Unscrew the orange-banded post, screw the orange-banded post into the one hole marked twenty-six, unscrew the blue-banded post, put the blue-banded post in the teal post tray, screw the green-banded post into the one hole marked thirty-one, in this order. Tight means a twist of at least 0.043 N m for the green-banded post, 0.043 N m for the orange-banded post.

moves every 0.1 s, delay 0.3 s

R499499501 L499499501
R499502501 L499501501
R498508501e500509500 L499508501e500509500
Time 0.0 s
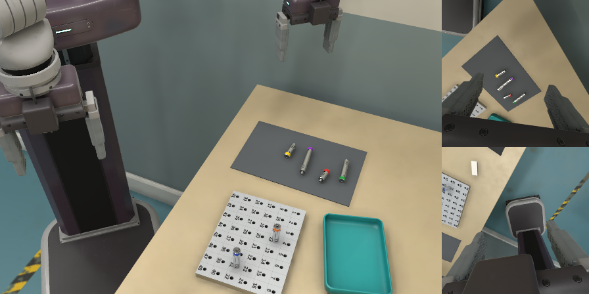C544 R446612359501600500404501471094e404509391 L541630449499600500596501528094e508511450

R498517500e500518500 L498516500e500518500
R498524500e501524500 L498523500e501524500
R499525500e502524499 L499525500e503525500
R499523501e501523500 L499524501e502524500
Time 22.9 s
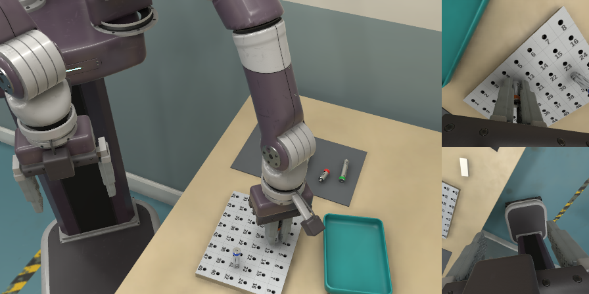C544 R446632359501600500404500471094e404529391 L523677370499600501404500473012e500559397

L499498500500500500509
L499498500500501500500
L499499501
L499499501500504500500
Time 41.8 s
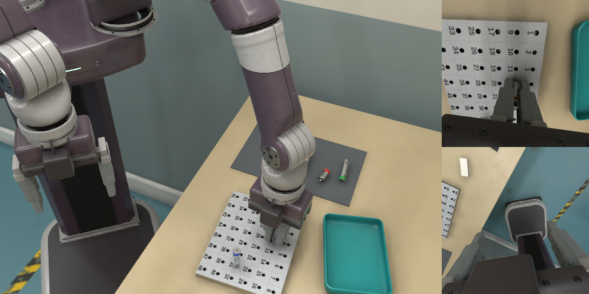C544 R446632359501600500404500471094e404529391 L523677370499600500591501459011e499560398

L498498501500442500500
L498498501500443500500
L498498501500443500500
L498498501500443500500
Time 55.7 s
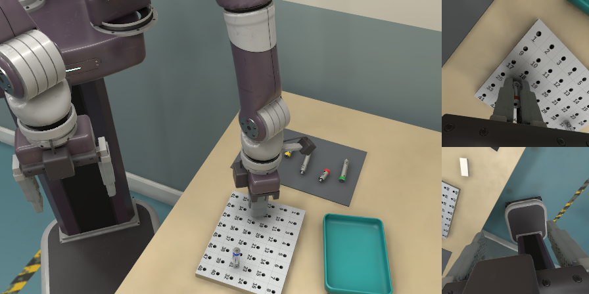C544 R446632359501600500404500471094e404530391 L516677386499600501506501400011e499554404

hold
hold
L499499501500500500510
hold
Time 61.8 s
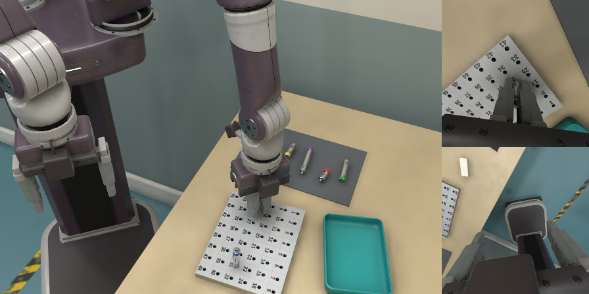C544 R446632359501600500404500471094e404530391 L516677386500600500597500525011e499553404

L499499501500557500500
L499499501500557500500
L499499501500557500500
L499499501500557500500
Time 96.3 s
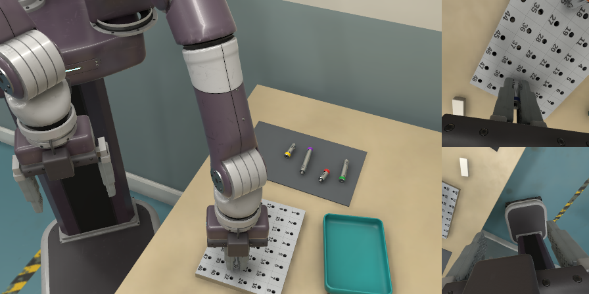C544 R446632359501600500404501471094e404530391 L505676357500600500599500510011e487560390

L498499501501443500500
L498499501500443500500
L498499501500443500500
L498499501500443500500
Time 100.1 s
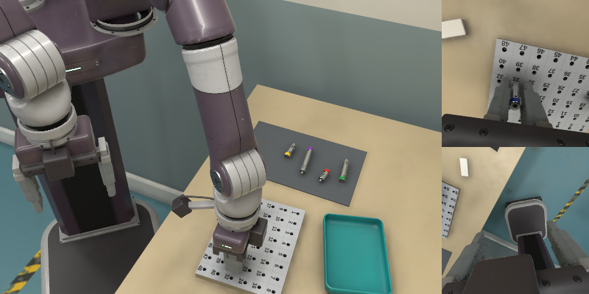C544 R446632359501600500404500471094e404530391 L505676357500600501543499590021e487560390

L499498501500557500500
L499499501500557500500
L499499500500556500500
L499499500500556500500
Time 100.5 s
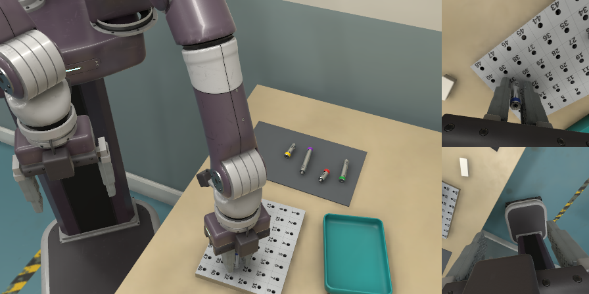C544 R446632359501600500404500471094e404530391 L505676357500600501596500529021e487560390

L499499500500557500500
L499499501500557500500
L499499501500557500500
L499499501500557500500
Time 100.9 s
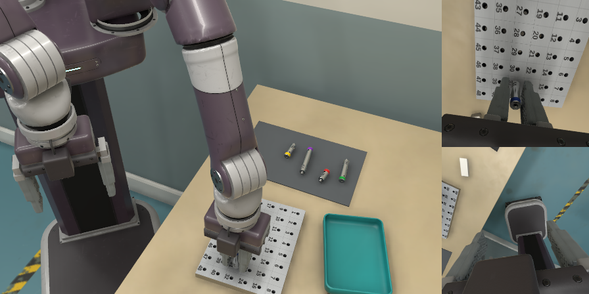C544 R446632359501600500404500471094e404530391 L505676357499600501587501450021e487560390

L499499501499557500500
L499499500499557500500
L499499500500557500500
L499499501500557500500
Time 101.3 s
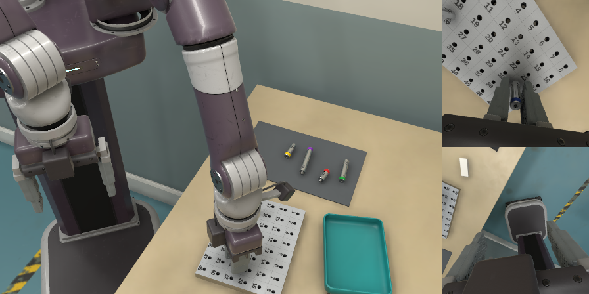C544 R446632359501600500404500471094e404530391 L505676357499600501522501402021e487560390

L499499501500544500500
L499499501500522500500
hold
hold
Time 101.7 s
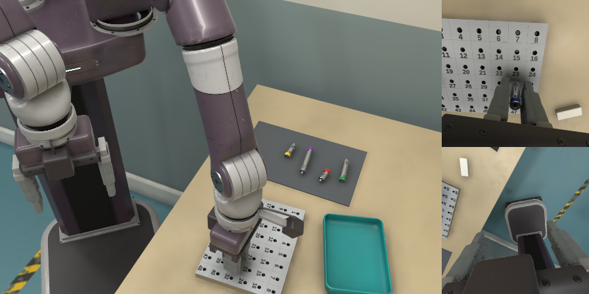C544 R446632359501600500404500471094e404530391 L505677357499600501443500418021e487560390

L499498500500500500479
hold
L499499501
hold
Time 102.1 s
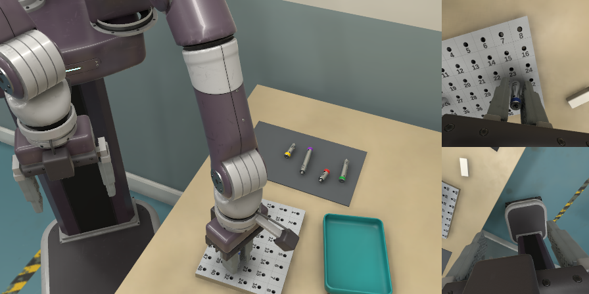C544 R446632359501600500404500471094e404530391 L505677357499600501428500431021e487560390

L499499501500487500500
L499499501500466500500
L499499501500450499500
L499499501500444499500
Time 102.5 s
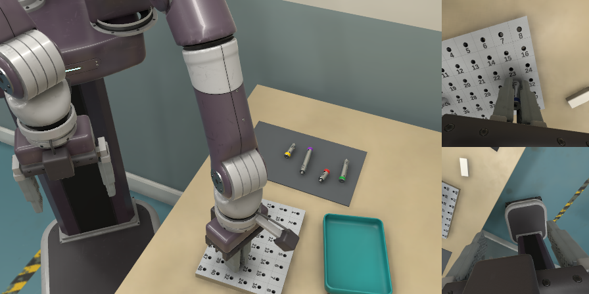C544 R446632359501600500404501471094e404530391 L505676357499600501429500430011e487560390

L499499501500443500500
L499499501500443499500
L499499501500443499500
L499498501500443500500
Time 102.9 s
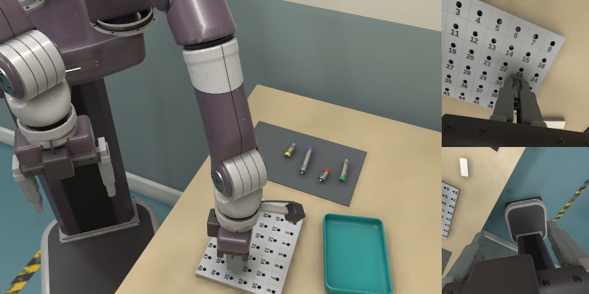C544 R446632359501600500404501471094e404530391 L505676357499600501492501400011e487560390

L499498501500443500500
L499498501501443500500
L499498501501443500500
L499498501500443500500
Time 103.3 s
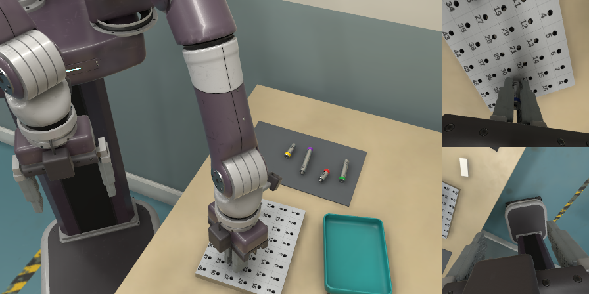C544 R446632359501600500404500471094e404530391 L505676357499600500568501427011e487560390

L499498501501443500500
L498498501501443500500
L498498501500443500500
L498498501500443500500
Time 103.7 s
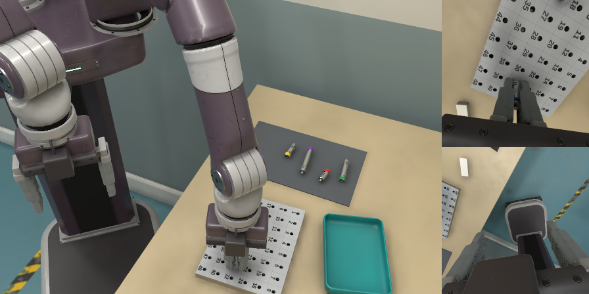C544 R446632359501600500404500471094e404530391 L505676357499600500600501500011e487560390

L498498501500443500500
L498498501500443500500
L498498501500443500500
L498498501500443500500
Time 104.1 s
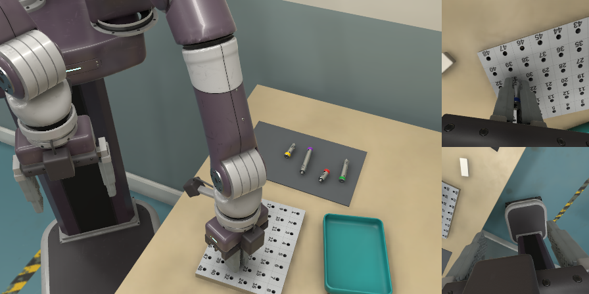C544 R446632359501600500404500471094e404530391 L505676357500600500568500574011e487560390

L498498501500443500500
L498498501500443500500
L498498501500443500500
L498498501500443500500
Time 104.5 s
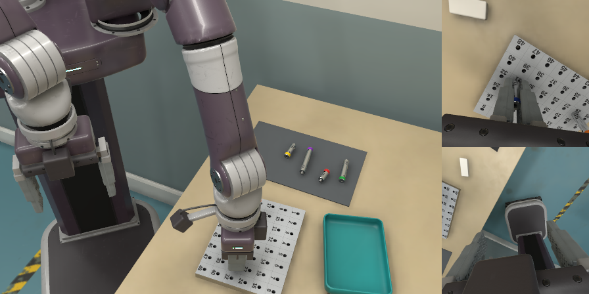C544 R446632359501600500404500471094e404530391 L505676357500600501492499600011e487560390

L498498501500444500500
L498498501500443500500
L498498501500443500500
L498498501500443500500
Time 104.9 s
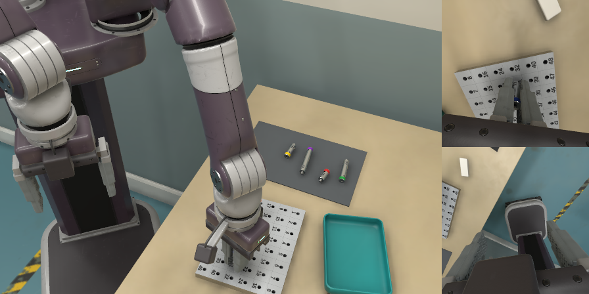C544 R446632359501600500404500471094e404530391 L505676357500600501421499561011e487560390

Re501502499 L498498501500455500500e502499497
L498498501500477500500
hold
hold
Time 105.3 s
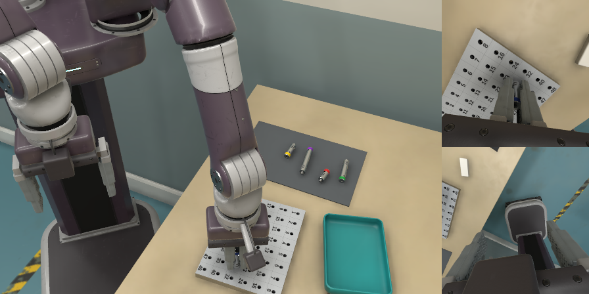C544 R446632359501600500404500471094e404530391 L505676357500600501401500485011e487560390

L498498501500501500510
hold
hold
hold
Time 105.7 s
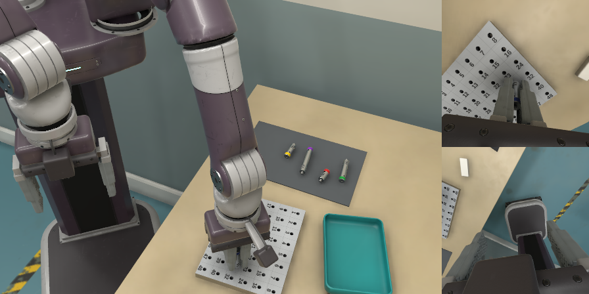C544 R446632359501600500404500471094e404530391 L505676357500600501403500474012e487559389

L500499500500504500500
L500499500500523500500
L499499501500543500500
L499499501500554500500
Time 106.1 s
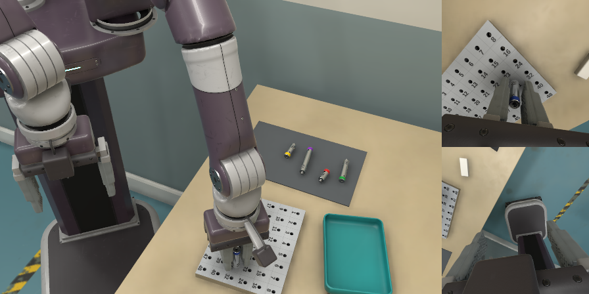C544 R446632359501600500404501471094e404530391 L505676357500600501403500475021e487559389

L499499501500557500500
L499499500500557500500
L499499500500557500500
L499499501500557500500
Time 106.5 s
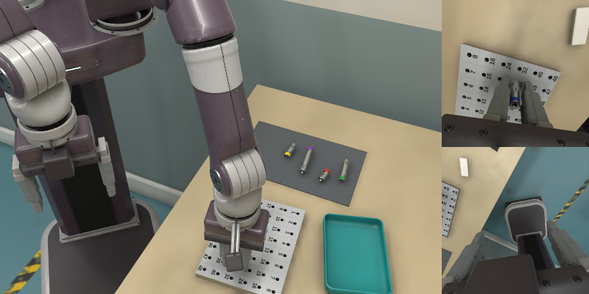C544 R446632359501600500404501471094e404530391 L505676357500600501407499536021e487559389

L499499501500557501500
L499499501500557501500
L499499501500557500500
L499499501500557500500
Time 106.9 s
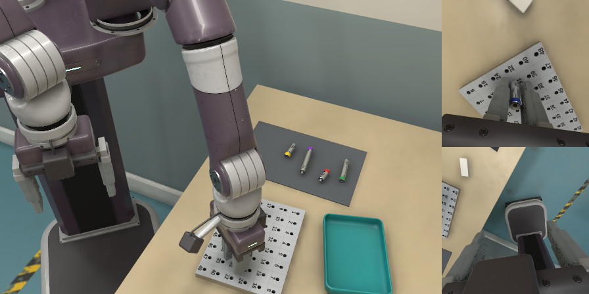C544 R446632359501600500404500471094e404530391 L505676357500600501463499593021e487559389

L499499500500557500500
L499499500500557500500
L499499501500557500500
L499499501500557500500
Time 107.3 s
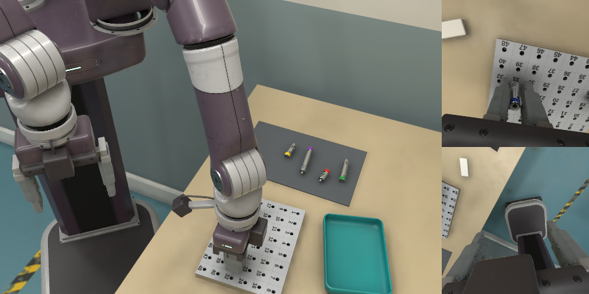C544 R446632359501600500404501471094e404530391 L505676357499600501543499590021e487559389

L499499501500556500500
L498499500500556500500
L498499500500557500500
L499499501500557500500
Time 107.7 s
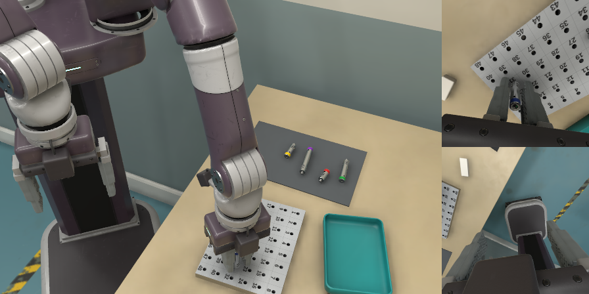C544 R446632359501600500404500471094e404530391 L505676357499600501596500529021e487559389

L499499501500557500500
L499498501500557500500
L499499500500557500500
L499499500499557500500
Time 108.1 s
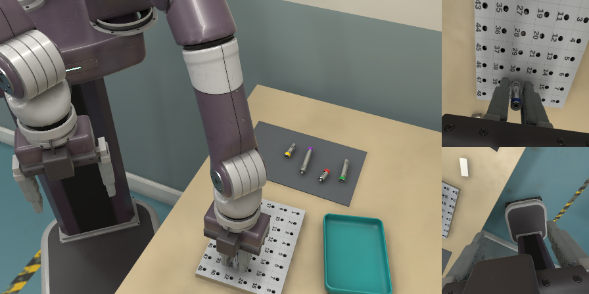C544 R446632359501600500404501471094e404530391 L505676357499600501587501450021e487560389

L499499501499557500500
L499498501500557500500
L499499501500557500500
L499499500500557500500
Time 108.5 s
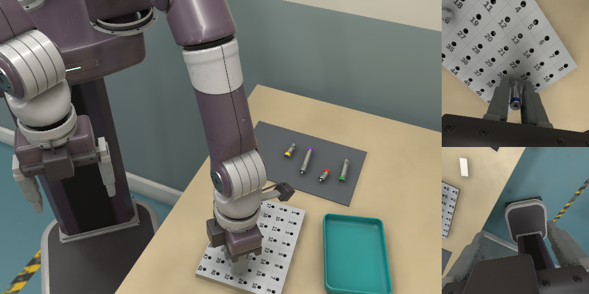C544 R446632359501600500404501471094e404530391 L505676357499600501522501402021e487560389

L499499501499553500500
L499499501499534500500
hold
hold
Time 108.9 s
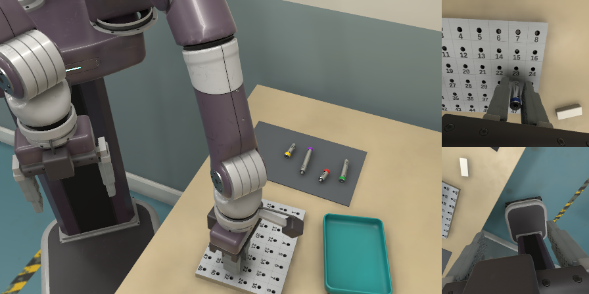C544 R446632359501600500404501471094e404530391 L505676357499600501443501418021e487560389

L499499500500500500478
hold
hold
hold
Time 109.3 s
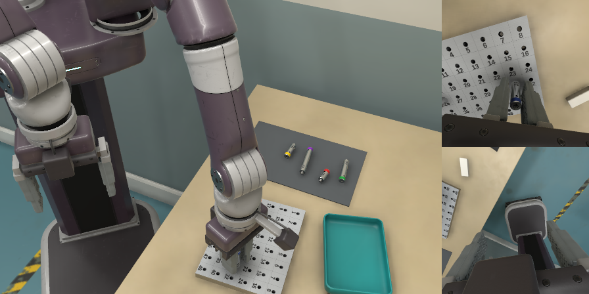C544 R446632359501600500404500471094e404530391 L505677357499600501428500431021e487560390

L499499501500496499500
L499499501500477499500
L499498501500456500500
L499498501500445500500
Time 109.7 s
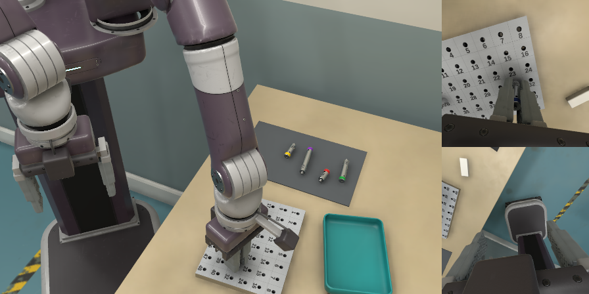C544 R446632359501600500404500471094e404530391 L505677357499600501428500431012e487560390

L499498501500443500500
L499498501500443500500
L499498501501443500500
L499498501501443500500
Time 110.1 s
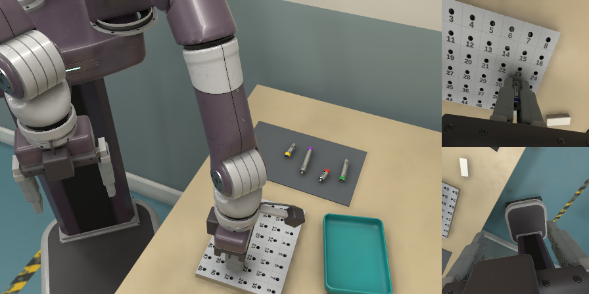C544 R446632358501600500404501471094e404530391 L505677357499600500482500402012e487559390

L499498501500443500500
L499498501500443500500
L499498501501443500500
L499498502500443500500
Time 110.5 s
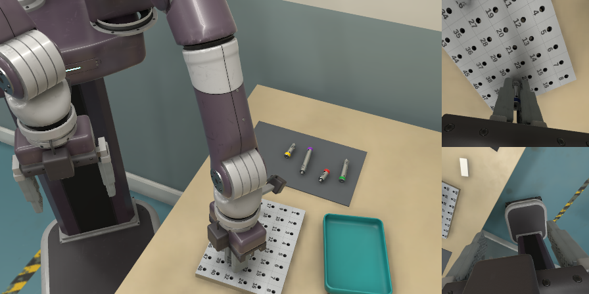C544 R446632359501600500404501471094e404530391 L505676357499600501560501420012e487560390

L499498502500444500500
L499498502501443500500
L498498502501443500500
L498498502500443500500
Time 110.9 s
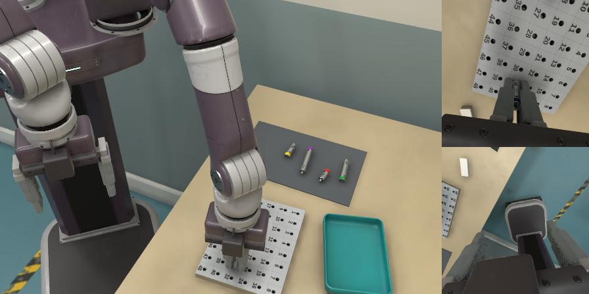C544 R446632359501600500404500471094e404530391 L505676357500600500600500490012e487559390

L498498502500443500500
L498498502500443500500
L498498501500443500500
L498498501500444500500
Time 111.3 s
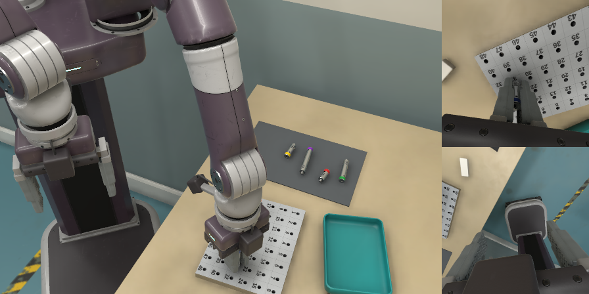C544 R446632359501600500404500471094e404530391 L505676357500600500575500566012e487559390

L498498501500444500500
L498498501500443500500
L498498501500443500500
L498498501500443500500
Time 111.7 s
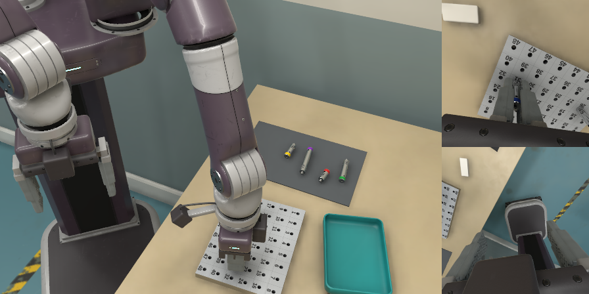C544 R446632359501600500404500471094e404530391 L505676357500600501502499600012e487559390

L498498501500443500500
L498498501500443500500
L498498501500443500500
L498498501500443500500
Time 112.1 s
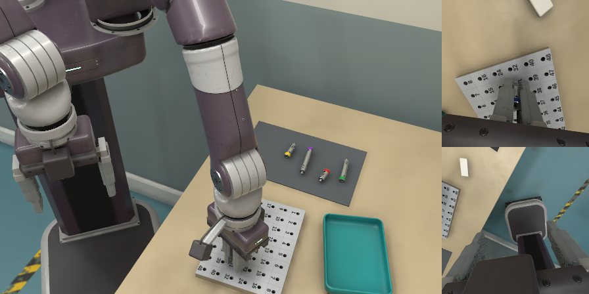C544 R446632359501600500404500471094e404530391 L505676357500600501428499569012e487559390

L498498501500447500500
L498498500500466500500
hold
hold
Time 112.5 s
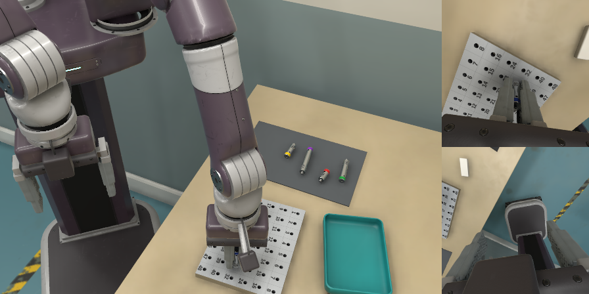C544 R446632359501600500404500471094e404530391 L505676357500600501400500494012e487559390

hold
L499498501500500500510
L499498501500500500509
L499498500
hold
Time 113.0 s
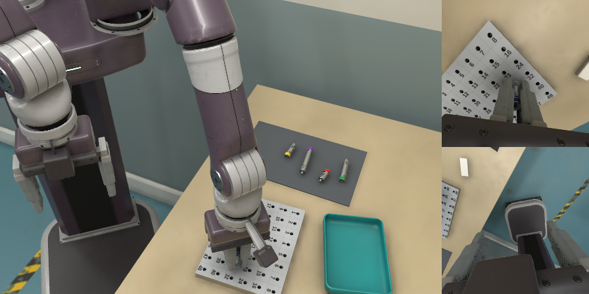C544 R446632359501600500404500471094e404530391 L505676357500600501403500474012e487559390

L499499500500513500500
L499499500500535500500
L499499501500551500500
L499499501500556500500
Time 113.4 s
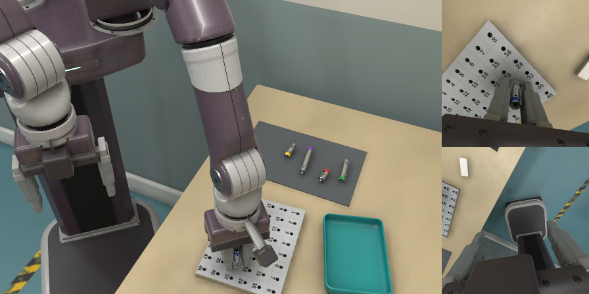C544 R446632359501600500404501471094e404530391 L505676357500600501403500474021e487559390

L499499501500557500500
L499499500500557500500
L499499500500557500500
L499499501500557501500
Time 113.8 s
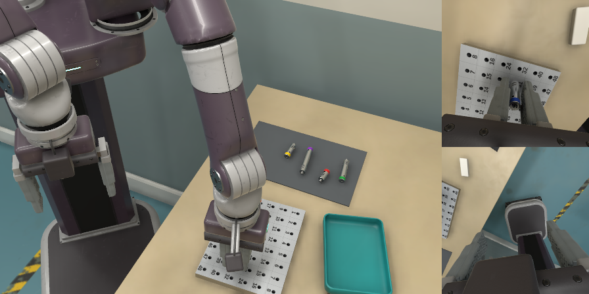C544 R446632359501600500404500471094e404530391 L505676357500600501407499536021e487559390

L499499501500557501500
L499499501500557500500
L499499500500557500500
L499498500500557500500
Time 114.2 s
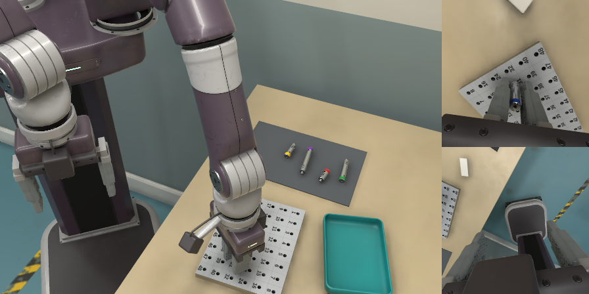C544 R446632359501600500404501471094e404530391 L505676357500600501463499593021e487560390

L499498501500557500500
L499499501500557500500
L499499501500557500500
L499499500500557500500
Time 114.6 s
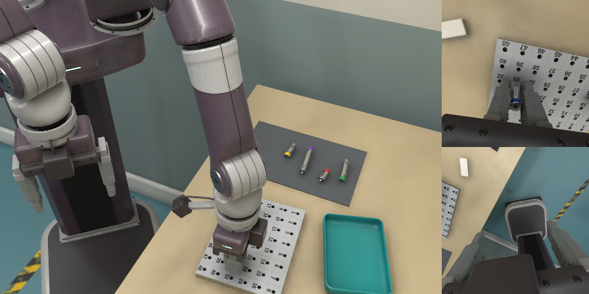C544 R446632359501600500404501471094e404530391 L505676357500600501543499590021e487560390

L499499501500556500500
L499499501500556500500
L499499501500557500500
L499499500500557500500
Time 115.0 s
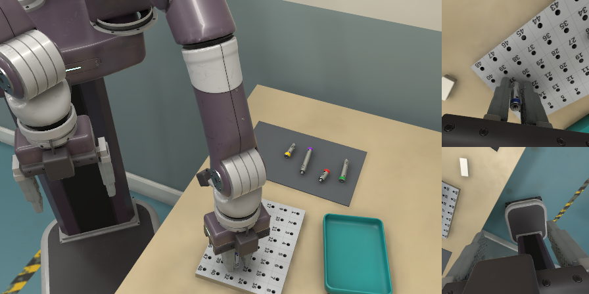C544 R446632359501600500404500471094e404530391 L505676357500600501596500529021e487560390

L499499500500557500500
L499499501500557500500
L499499501500557500500
L499499501500557500500
